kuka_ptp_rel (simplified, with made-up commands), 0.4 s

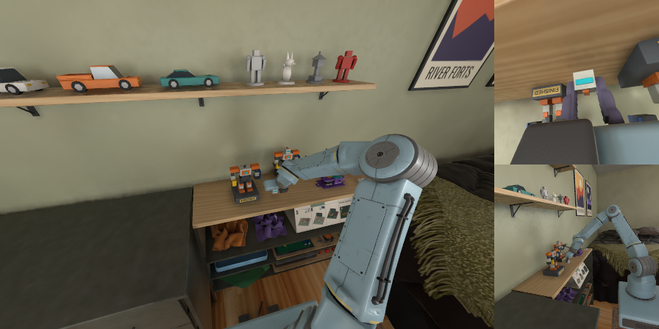R joints 56 37 56 115 -77 29 -140, 585 -121 50, 50 -2 -86, 2 100 -1, 25. Torso joints 438. Base. Camera 26 164 586, 81 -20 -55, -23 -97 0

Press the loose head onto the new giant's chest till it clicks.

PTP_REL {A1 1.75, A2 -1.86, A3 3.39, A4 -0.08, A5 3.78, A6 2.33, A7 -3.55}
GRIP(15.7)
